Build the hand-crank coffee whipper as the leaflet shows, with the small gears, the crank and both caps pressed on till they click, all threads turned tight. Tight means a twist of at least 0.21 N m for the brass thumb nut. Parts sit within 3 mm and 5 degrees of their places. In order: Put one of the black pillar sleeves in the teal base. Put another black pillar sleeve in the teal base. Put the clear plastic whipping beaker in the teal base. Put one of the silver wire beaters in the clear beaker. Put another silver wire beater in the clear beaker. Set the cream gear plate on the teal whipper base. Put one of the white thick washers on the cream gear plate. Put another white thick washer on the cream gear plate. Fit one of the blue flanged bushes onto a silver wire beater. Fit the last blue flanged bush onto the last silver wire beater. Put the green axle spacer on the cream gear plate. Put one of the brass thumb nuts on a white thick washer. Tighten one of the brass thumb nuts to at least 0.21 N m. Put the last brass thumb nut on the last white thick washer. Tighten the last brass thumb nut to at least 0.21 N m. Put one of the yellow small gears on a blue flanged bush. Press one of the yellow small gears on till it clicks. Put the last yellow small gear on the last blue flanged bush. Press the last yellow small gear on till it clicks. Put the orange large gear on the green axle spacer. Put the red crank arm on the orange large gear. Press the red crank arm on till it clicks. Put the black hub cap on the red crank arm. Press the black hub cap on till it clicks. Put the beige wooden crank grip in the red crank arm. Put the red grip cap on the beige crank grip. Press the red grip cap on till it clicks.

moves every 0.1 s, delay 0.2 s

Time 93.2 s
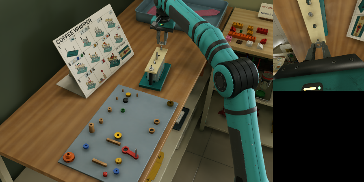C541 R533709577500600500405500533023

R500503499
R500508499
R500514499
R501516499
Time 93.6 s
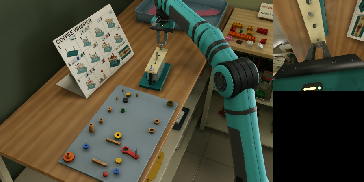C541 R533709577500600500405500533023

R501516499
R501515499
R501509499
hold
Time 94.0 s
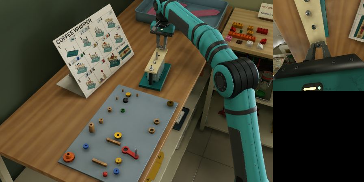C541 R533716577500600500406500533023

hold
hold
R501499499500500500512
hold
